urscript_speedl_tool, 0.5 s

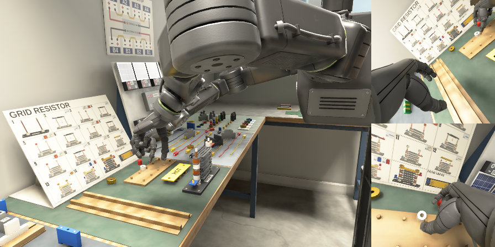R -155 327 918, -25 94 -24, -70 0 72, 29, tips 12 11 105, 13 68 105, 5 36 62, -8 33 55, -18 33 50. L -88 215 626, 0 100 0, 92 1 -39, 52, tips 12 -7 104, 20 -71 105, 6 -72 105, -8 -34 56, -18 -33 50. Base. Camera 378, 0 22 98, 100 2 0

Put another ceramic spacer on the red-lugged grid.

speedl(in_tool([0.002, 0.001, 0.039, 0.00, 0.00, 0.00]), a=5) # right
rq_move(196) # right
set_thumb([0.000, 0.016, 0.000]) # right
set_index([0.000, -0.015, 0.000]) # right
set_middle([0.000, 0.000, 0.000]) # right
set_ring([0.000, 0.000, 0.000]) # right
set_little([0.000, 0.000, 0.000]) # right
speedl(in_tool([0.000, 0.000, 0.000, 0.00, 0.00, 0.00]), a=5) # left
rq_move(91) # left
set_thumb([0.000, 0.000, 0.000]) # left
set_index([0.000, 0.000, 0.000]) # left
set_middle([0.000, 0.000, 0.000]) # left
set_ring([0.000, 0.000, 0.000]) # left
set_little([0.000, 0.000, 0.000]) # left
set_base([0.000, 0.000, 0.000])
